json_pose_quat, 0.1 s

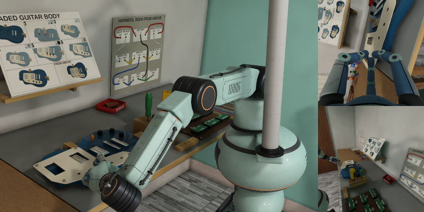R 417 405 59, 58 -78 -26, -7 27 -96, 9, tips 0 -15 145, 9 6 144, -10 6 144. Base. Camera 53 1299 626, 19 -92 -34, -97 -23 7
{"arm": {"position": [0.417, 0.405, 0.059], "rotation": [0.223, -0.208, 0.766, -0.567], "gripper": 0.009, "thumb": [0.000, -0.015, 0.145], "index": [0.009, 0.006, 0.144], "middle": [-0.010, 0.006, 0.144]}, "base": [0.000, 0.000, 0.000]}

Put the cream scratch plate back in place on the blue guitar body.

{"arm": {"position": [0.414, 0.413, 0.032], "rotation": [0.249, -0.271, 0.680, -0.634], "gripper": 0.016, "thumb": [0.000, -0.017, 0.146], "index": [0.014, 0.008, 0.146], "middle": [-0.015, 0.008, 0.146]}}
